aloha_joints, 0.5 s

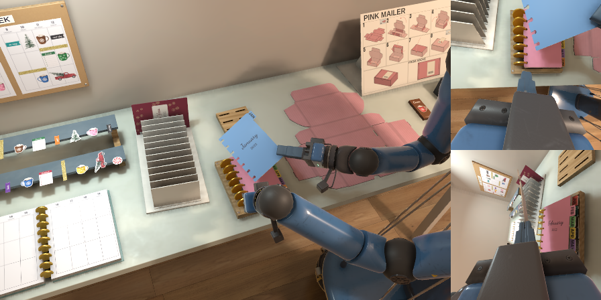R joints -20 -18 133 -55 -60 110, 486 -238 162, 86 -44 -24, -41 -36 -84, 1. L joints -22 33 83 31 -99 -55, 578 -113 114, 3 -57 -82, -100 -5 0, 0. Torso joints 588. Base. Camera 759 470 1035, -10 -64 -77, -99 12 3
[-0.390, 0.583, 1.449, 0.543, -1.721, -0.963, 0.00, -0.345, -0.316, 2.317, -0.965, -1.042, 1.917, 0.01, 0.588, 0.000, 0.000, 0.000]

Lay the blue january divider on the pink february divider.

[-0.390, 0.583, 1.450, 0.543, -1.721, -0.962, 0.00, -0.655, -0.279, 2.114, -1.309, -1.397, 2.534, 0.00, 0.588, 0.000, 0.000, 0.000]
